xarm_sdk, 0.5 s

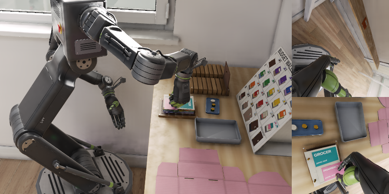R 315 -323 847, -20 65 -73, 7 -74 -67, 1, tips 15 36 124, 16 58 125, 7 44 74, -10 40 66, -22 39 59. L 175 -23 607, -40 -91 -8, -52 16 84, 96, tips 15 12 123, 21 -106 124, 4 -106 125, -13 -107 122, -28 -104 102. Base. Camera -338 -1427 1616, 37 78 -51, 91 -41 3
right.set_servo_cartesian([314.8, -323.1, 847.0, -137.3, 6.0, 11.0])
right.set_gripper_position(4)
right.move_thumb(14.6, 35.6, 123.9)
right.move_index(15.8, 58.5, 125.4)
right.move_middle(6.5, 43.7, 74.0)
right.move_ring(-9.8, 40.1, 65.9)
right.move_little(-21.6, 39.1, 59.1)
left.set_servo_cartesian([175.0, -23.3, 607.2, 95.3, -32.6, -26.4])
left.set_gripper_position(850)
left.move_thumb(15.0, 12.0, 123.1)
left.move_index(21.1, -105.7, 124.2)
left.move_middle(4.0, -106.2, 125.3)
left.move_ring(-12.6, -106.9, 121.5)
left.move_little(-28.2, -104.4, 102.2)
base.move(0.0, 0.0, 0.0)

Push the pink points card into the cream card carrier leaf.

right.set_servo_cartesian([316.7, -305.7, 836.2, -138.0, 6.0, 10.8])
right.set_gripper_position(16)
right.move_thumb(14.7, 36.0, 123.9)
right.move_index(15.6, 61.3, 126.1)
right.move_middle(6.5, 44.4, 74.1)
right.move_ring(-9.8, 39.6, 65.6)
right.move_little(-21.4, 39.2, 59.1)
left.set_servo_cartesian([174.8, -23.3, 607.3, 95.3, -32.6, -26.3])
base.move(0.1, 0.1, 0.0)
